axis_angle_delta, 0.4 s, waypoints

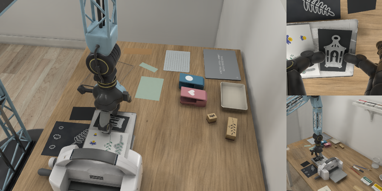R 523 -40 820, -1 0 -100, 9 100 0, 41, tips 0 -33 158, 30 105 171, 0 31 160, -30 112 167. Camera 735 -637 1557, -12 70 -70, 99 15 -1

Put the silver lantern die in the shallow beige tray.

position: 0.0 0.0 1.9; gripper: 2.6; thumb: 0.0 0.3 -0.1; index: 0.0 -0.2 0.1; middle: 0.0 -0.5 -0.2; ring: 0.0 -0.3 0.2
